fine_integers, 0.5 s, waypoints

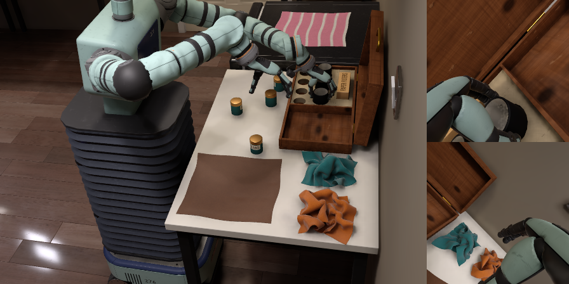R 523 -199 296, 0 0 -100, 100 0 0, 81, tips 13 -10 103, 18 89 104, 3 90 105. L 635 155 49, 0 0 -100, -100 -1 0, 44, tips 13 -9 105, 18 -65 105, 4 -66 105. Base. Camera 738 -1367 1087, -25 74 -62, 97 24 -10
52347,-19945,29590,-22216,-22192,14,8060,1259,-1032,10330,1784,8896,10429,338,8961,10529,63528,15545,4911,-22355,22035,34,4429,1265,-893,10469,1789,-6546,10515,354,-6617,10531,0,0,0

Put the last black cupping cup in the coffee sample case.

52362,-20007,29561,-22221,-22199,12,8060,1258,-1031,10331,1784,8896,10429,337,8961,10529,63541,15539,4739,-22356,22034,24,4978,1265,-606,10432,1766,-6800,10504,341,-6987,10532,19,55,-4
